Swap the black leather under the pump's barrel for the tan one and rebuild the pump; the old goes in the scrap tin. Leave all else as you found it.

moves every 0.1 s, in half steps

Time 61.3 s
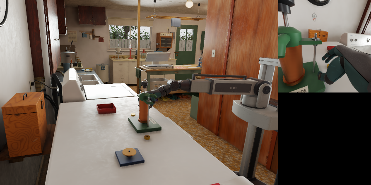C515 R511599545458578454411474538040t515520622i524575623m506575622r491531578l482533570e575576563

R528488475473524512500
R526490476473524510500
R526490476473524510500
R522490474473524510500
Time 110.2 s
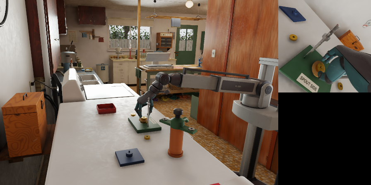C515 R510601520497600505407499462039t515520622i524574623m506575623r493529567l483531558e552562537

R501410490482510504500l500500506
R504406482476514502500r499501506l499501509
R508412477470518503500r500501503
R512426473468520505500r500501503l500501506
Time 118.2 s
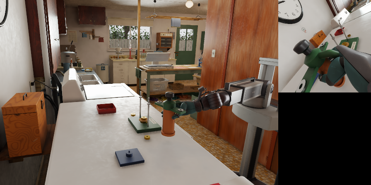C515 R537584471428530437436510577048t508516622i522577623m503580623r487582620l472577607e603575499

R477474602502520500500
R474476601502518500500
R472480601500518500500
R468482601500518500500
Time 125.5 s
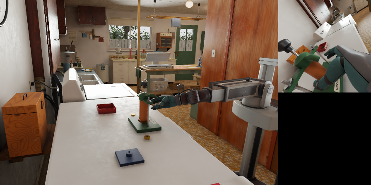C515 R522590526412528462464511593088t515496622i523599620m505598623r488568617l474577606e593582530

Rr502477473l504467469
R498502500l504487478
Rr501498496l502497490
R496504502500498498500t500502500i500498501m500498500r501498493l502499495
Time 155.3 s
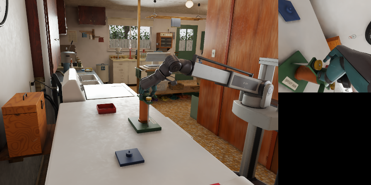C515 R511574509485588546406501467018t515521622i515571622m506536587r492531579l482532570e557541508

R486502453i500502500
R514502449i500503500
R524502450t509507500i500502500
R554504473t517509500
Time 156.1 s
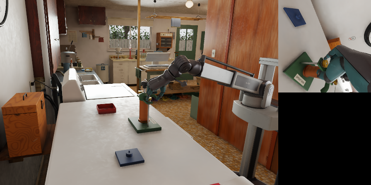C515 R520574504484588546406500466022t519524621i517584623m506536587r492531579l482532570e567540504

R473504556t495497501i499491500
R448504524i499486500
R424504484i500488500
R444502461i499498500
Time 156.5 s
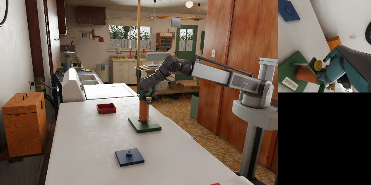C515 R509574507485588546406501467018t515521622i515571623m506536587r492531579l482532570e556541508

R488502455i500502500
R514502451
R524502448t509506500
R554504473t517510500
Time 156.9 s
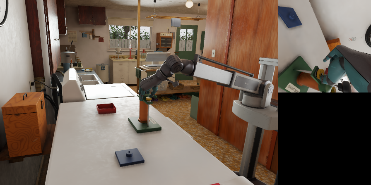C515 R512573499484587546406501467024t503516622i515573623m506536587r492531579l482532570e556540500

R575508512t519510500
R552508540
R508502549t501500500
R485502555t496497500
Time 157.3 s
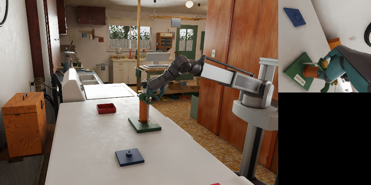C515 R520574504484588545406500466021t519524622i517583623m506536587r492531579l482532570e566540504

R475504558t495497500
R448504526i498487499
R425504486i499489499
R446504460i500498499
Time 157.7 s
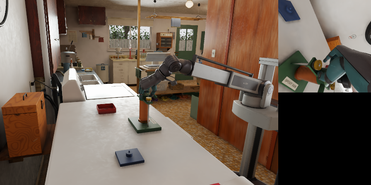C515 R509574508485588546406501467017t515521622i515570622m506536587r492531579l482532570e556541508

R488504453i500502500
R514502449
R524502450t509507500i500502501
R552504473t517510500
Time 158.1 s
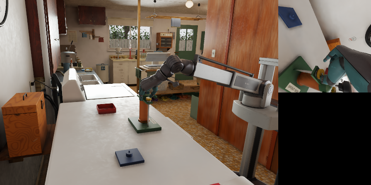C515 R512573499484587546406501467024t503516621i515574623m506536587r492531579l482532570e556540500

R573508512t519510500
R552508540t517506500
R510502549t501500500
R484502553t495497501
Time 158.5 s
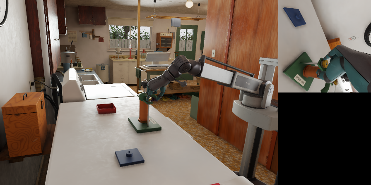C515 R520574504484588545406500466021t520524621i517583623m506536587r492531579l482532570e566541504

R481504560
R491502541i499487499
Ri500488499
Ri500493499
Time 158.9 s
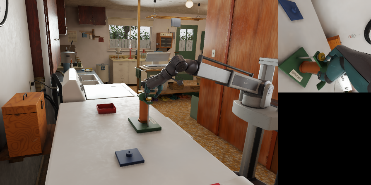C515 R519574512484588546406500467018t515521622i515572622m506536587r492531579l482532570e565541511

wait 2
Ri500499500
hold
Ri500499500
Ri501500500
hold
R490502499i501501500
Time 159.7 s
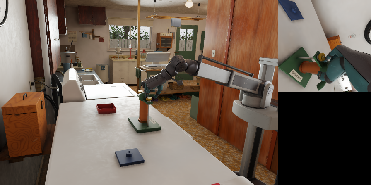C515 R518574511485587546406501467018t515521622i515572623m506536587r492531579l482532570e564541511

R455502486
R425504470
R446504460i500502501
R490502455
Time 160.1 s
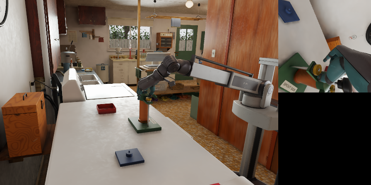C515 R508574506485587546406501467025t510515623i516574623m506536587r492531579l482532570e554541505

R514500451i499501500
R524502448t509508499
R552504473t516513499
R573508514t517511499
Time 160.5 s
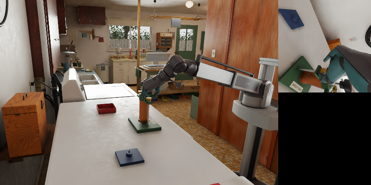C515 R517574499485587546406501467019t514521621i515574623m506536587r492531579l482532570e560540499

R550506542
R510502551t500500501
R484502553t496497501
R473504556i499491500
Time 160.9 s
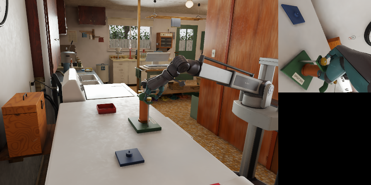C515 R519574508484588546406500466023t516523622i515584623m506536587r492531579l482532570e566541507

R446504525i499485500
R424504484t499499500i500488500
R444502459i500498500
R488502453i500502500
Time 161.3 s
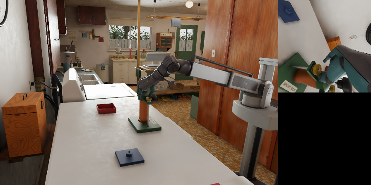C515 R508574506485587546406501467020t512518622i515571623m506536587r492531579l482532570e554541506

R514502451
R524502450t510507500i500502500
R552506475t517509500
R573508512t518510500
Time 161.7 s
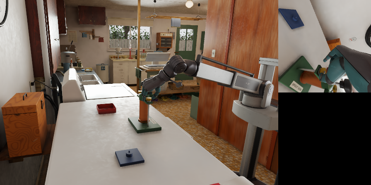C515 R517574499485587546406501467019t514521622i515573623m506536587r492531579l482532570e560540499

R550506540
R510502549t499500500
R484502553
R473504558t495497501
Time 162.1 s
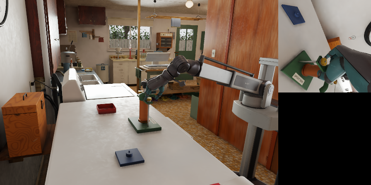C515 R519574508484587546406500466023t517523622i515584623m506536587r492531579l482532570e566541507

R446502527i499486500
R424502484t499499500i500488499
R444504459i500497500
R486504453i500501500
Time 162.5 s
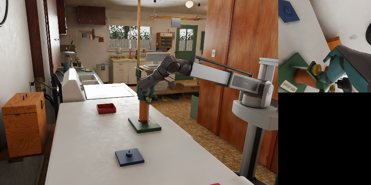C515 R508574505485587546406501467023t509516622i515571623m506536587r492531579l482532570e554541506

R514502451
R524502450t510507500i500502500
R552506475t516509500
R573508512t518510500
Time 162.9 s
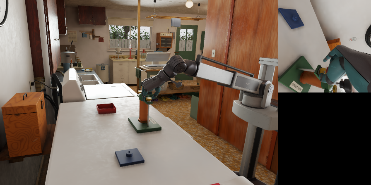C515 R517574499485587546406501467019t513521622i515574623m506536587r492531579l482532570e560540499

R552506540t514506500
R510500549t501500500
R484502553t496498500
R471504559i498493500
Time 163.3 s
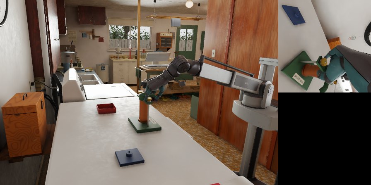C515 R519574507484587546406500466023t517522622i516585623m506536587r492531579l482532570e566541507

R446504529t497498500i498486500
R425502486i499488500
R444502459i499497500
R486502453i500501500
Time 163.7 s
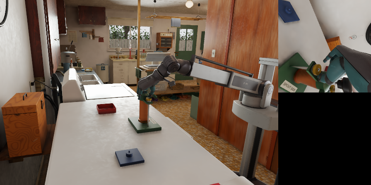C515 R508574506485587546406501467024t510515622i515571623m506536587r492531579l482532570e554541506

R514502451i500503500
R524502450t509508500
R552506475t515510500
R573508512t517511500
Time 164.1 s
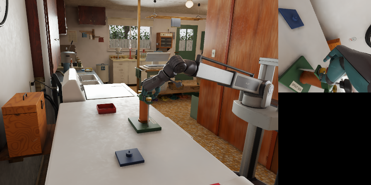C515 R514573499485587546406501467021t508519622i515574623m506536587r492531579l482532570e560540499

R552506540t513507500
R510502549t501500500
R484502553t496497501
R479502560i498492500
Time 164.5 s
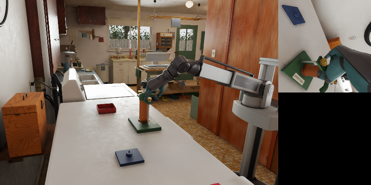C515 R519574508484587546406500466023t517523622i516585623m506536587r492531579l482532570e566541507

R488502543t497498500i498486500
Ri500486500
Ri500495500
Ri500501500
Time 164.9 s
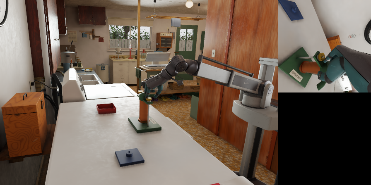C515 R519574511484588546406500467017t515521622i515571623m506536587r492531579l482532570e565541511

hold
Ri501502500
Ri501502499
Ri501502499
hold
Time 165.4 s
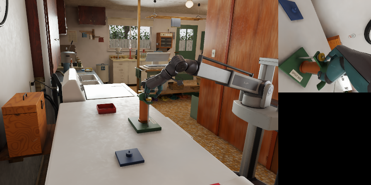C515 R519574511485587546406501467019t515521622i515574623m506536587r492531579l482532570e564541511

Ri500501499
R498500500
R498482500
R496458500498500500500
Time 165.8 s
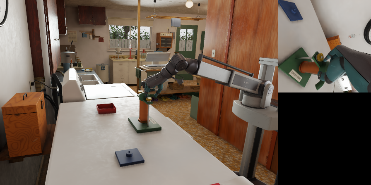C515 R519571511485588546406500467019t515521622i515575622m506536587r492531579l482532570e564539511

R496430500496500498500i500500501
R494410501492500497500
R492402501481500494500
R486410505475500490500i500499500
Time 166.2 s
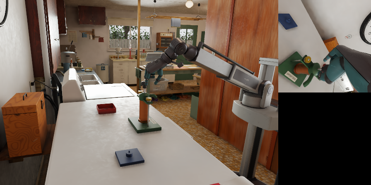C515 R518552511487592537406500467019t515521622i515575623m506536587r492531579l482532570e562523513

R478434520471500490500
R469466539473500490500
R457492566477500492500
R451512586481500494500
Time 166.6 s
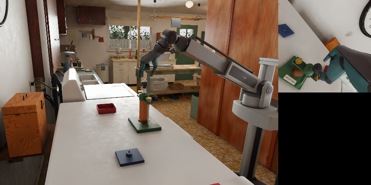C515 R511546520494598520406501467019t515521622i516574623m506536587r492531579l482532570e553512527

R452530596481500494500
R454544596477502492500
R461558586473502490500
R470568571469500491500
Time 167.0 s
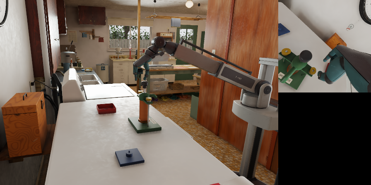C515 R503555538500600502406501467019t515521622i516574623m506536587r492531579l482532570e543519550

R480564546473500492500
R488556525479500494500
R495532508
R496514504
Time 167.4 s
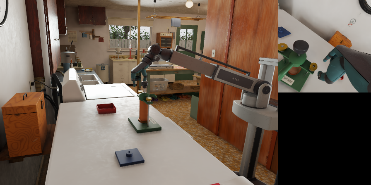C515 R502564542503599490406500467019t515521622i516574623m506536587r492531579l482532570e540529562

R498502502500502498500
hold
R498502500500500500500
hold
hold
R496502502
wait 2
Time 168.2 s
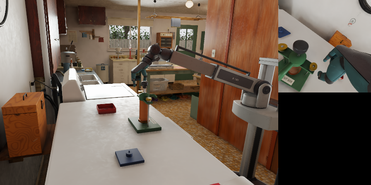C515 R502564542504599490406500467019t515521622i516574623m506536587r492531579l482532570e540529562

R500520500
R502538500500502500500
R500544500
R494540501
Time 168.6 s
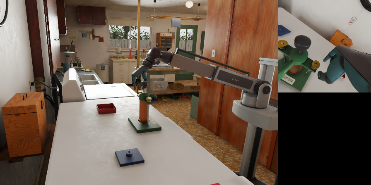C515 R502569542504599490405500468019t515521622i516574623m506536587r492531579l482532570e541534561

R477524494
R463510485
R475504470
R498502458
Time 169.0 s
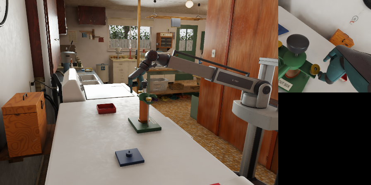C515 R497573539504599490405501468020t512520622i516574623m506536587r492531579l482532570e536537558

R514502451
R524502450t510502501
R554502471t517505502
R576504499t522511501
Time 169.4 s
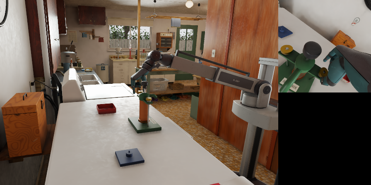C515 R504573532504599490405500467025t508515623i516574623m506536587r492531579l482532570e542537553

R551504532t512509499
R508502547t501501499
R482502552t497499500i499499500
R473502556t496498500i498495500
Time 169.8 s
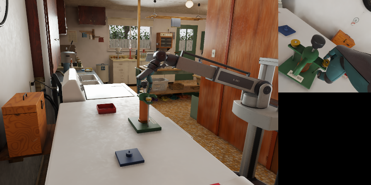C515 R509573538503599490406500467023t517522622i517585623m506536587r492531579l482532570e548537559

R446502529i498487500
R423502486i499491499
R442504461i499498499
R488504453i500501500
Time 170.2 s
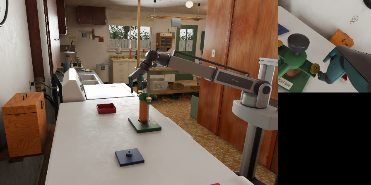C515 R497573539504599490405501468019t513520622i515571622m506536587r492531579l482532570e536537559

R514502449i500503500
R522504450t510504501
R552504471i500501500
R578504499t525510501
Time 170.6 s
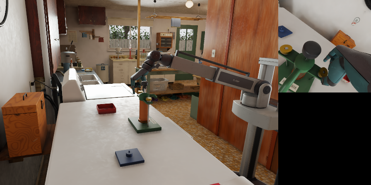C515 R503573533504599490405500467025t507515622i515574623m506536587r492531579l482532570e542537553

R551504532
R508502547t502502499
R482502552t496499500
R473502556i498494500
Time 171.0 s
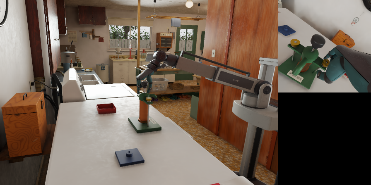C515 R509573539503599490406500467023t518523621i517584623m506536587r492531579l482532570e548537559

R448502526i498488500
R424502484i499492500
R444504461i499499500
R486504455i500501500
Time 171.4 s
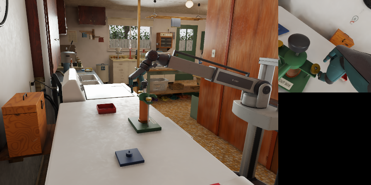C515 R498573540504599490405501468018t515521622i515572623m506536587r492531579l482532570e536537559

R514502451
R524504450t509504501
R554504471t517506501
R576504499t522511501
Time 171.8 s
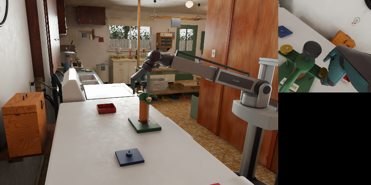C515 R503573532504599490405500467025t508515622i515574623m506536587r492531579l482532570e542537553

R551504532t513509499
R510502549t502501500
R484502553t497499500
R473502556i498494500
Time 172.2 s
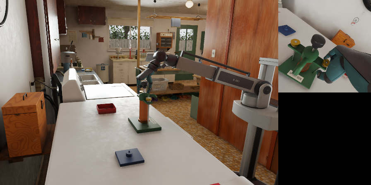C515 R509573539503599490406500467023t518522622i517585623m506536587r492531579l482532570e548537559

R446502527t497499500i498487500
R423502486i499491499
R444504461i500498499
R486504453i500501500
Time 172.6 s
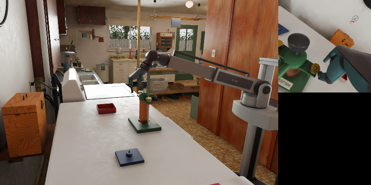C515 R497573539504599490405501468019t513520622i515571622m506536587r492531579l482532570e536537559

R514502449
R524504448t510504501i500502501
R554504473t518505501i500501500
R578504499t526510501
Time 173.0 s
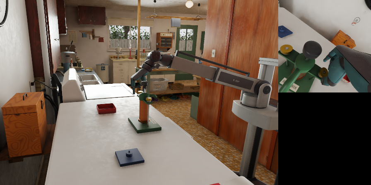C515 R501573533504599490405501468029t499512621i515574623m506536587r492531579l482532570e542537553

R551504532t515510499
R508502549t501502500
R482502554t496499501
R473502556t495498500i498495499
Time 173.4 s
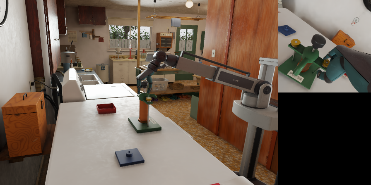C515 R509573538503599490406500467022t518523622i518584623m506536587r492531579l482532570e548537559

R446502531t497498500i498488499
R425502488i499490499
R444504461i499499500
R488504453
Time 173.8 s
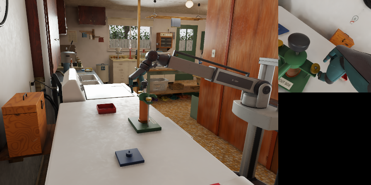C515 R497574539504599490405501468020t513519622i515572622m506536587r492531579l482532570e536537559

R512502449t502502500i500502500
R522504450t510505500i500501500
R554504471t517507501
R578504499t522512501
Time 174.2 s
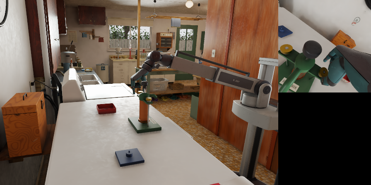C515 R504573533504599490405500467025t508515622i515574623m506536587r492531579l482532570e542537553

R551504532t513509499
R508502549t501501500
R482502552t498498500
R479502558t496498501i498495500
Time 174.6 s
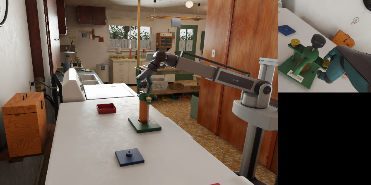C515 R509574538503599490406500467023t517523622i517584623m506536587r492531579l482532570e548538559

R490502543i499488500
Rt499499500i500490500
Ri499498500
hold
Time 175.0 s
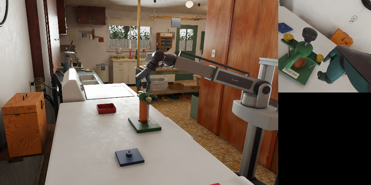C515 R508574544503599490405500468018t515521622i515572623m506536587r492531579l482532570e547537563

Ri500502500
hold
hold
R455502486
R421502471
